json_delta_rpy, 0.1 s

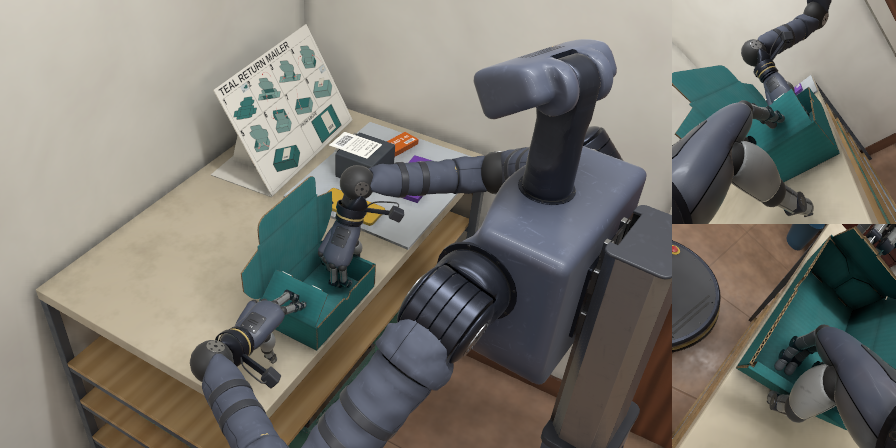R 471 -97 839, 3 -28 -96, -9 96 -28, 26, tips 15 24 124, 23 63 123, 6 66 123, -10 40 63, -21 39 57. L 444 145 885, 8 -57 -82, -11 81 -57, 96, tips 16 12 123, 24 -106 124, 6 -107 125, -10 -40 66, -21 -39 60. Base. Camera -254 873 1980, 48 -61 -64, -78 -62 0

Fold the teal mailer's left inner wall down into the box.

{"right": {"grip": 0.31}}
